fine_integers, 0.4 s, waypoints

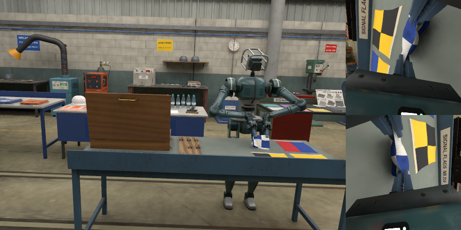R 422 -49 74, 72 14 -68, 69 -1 72, 4. L 427 46 76, 73 -15 -67, -68 0 -73, 3. Base. Camera 2498 -752 663, -98 0 -20, 0 100 3
42158,-4851,7385,17405,18303,8922,417,42742,4584,7595,-17171,18305,-9130,350,0,0,0

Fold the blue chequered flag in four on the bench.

37856,-4804,4213,18059,18834,8295,535,38437,4611,4433,-17815,18860,-8482,0,0,3,1
